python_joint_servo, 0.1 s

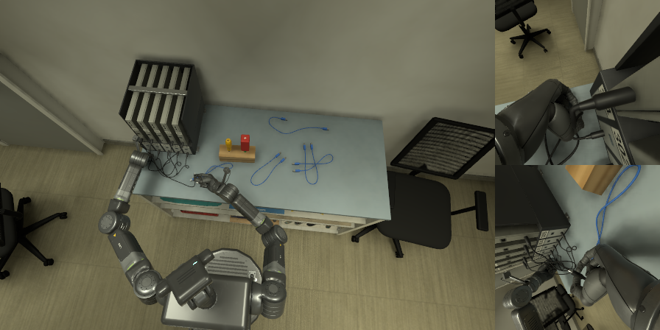R joints 53 6 -49 91 48 -52 131, 544 179 105, 6 100 4, 58 0 -82, 0, tips 18 36 106, 19 55 108, 7 45 63, -10 42 56, -22 42 51. L joints 76 47 -62 62 50 -77 122, 670 456 13, 47 -31 -82, 9 -91 40, 0, tips 17 -36 106, 19 -51 107, 6 -45 63, -11 -43 56, -22 -42 51. Torso joints 194. Base. Camera 157 -118 1354, 35 3 -93, 9 -100 1
right.servo_j([0.927, 0.105, -0.861, 1.590, 0.837, -0.911, 2.287])
right.gripper.move(0.000)
right.move_thumb(0.018, 0.036, 0.106)
right.move_index(0.019, 0.055, 0.108)
right.move_middle(0.007, 0.045, 0.063)
right.move_ring(-0.010, 0.042, 0.056)
right.move_little(-0.022, 0.042, 0.051)
left.servo_j([1.327, 0.829, -1.087, 1.081, 0.881, -1.340, 2.121])
left.gripper.move(0.000)
left.move_thumb(0.017, -0.036, 0.106)
left.move_index(0.019, -0.051, 0.107)
left.move_middle(0.006, -0.045, 0.063)
left.move_ring(-0.011, -0.043, 0.056)
left.move_little(-0.022, -0.042, 0.051)
torso.move(0.194)
base.move(0.000, 0.000, 0.000)

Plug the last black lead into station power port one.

right.servo_j([0.928, 0.105, -0.861, 1.587, 0.840, -0.909, 2.284])
right.move_thumb(0.019, 0.048, 0.100)
right.move_index(0.022, 0.043, 0.100)
right.move_little(-0.021, 0.041, 0.051)
left.servo_j([1.335, 0.814, -1.087, 1.057, 0.879, -1.336, 2.111])
left.move_thumb(0.019, -0.048, 0.100)
left.move_index(0.022, -0.040, 0.101)
left.move_ring(-0.011, -0.044, 0.056)
left.move_little(-0.021, -0.042, 0.051)
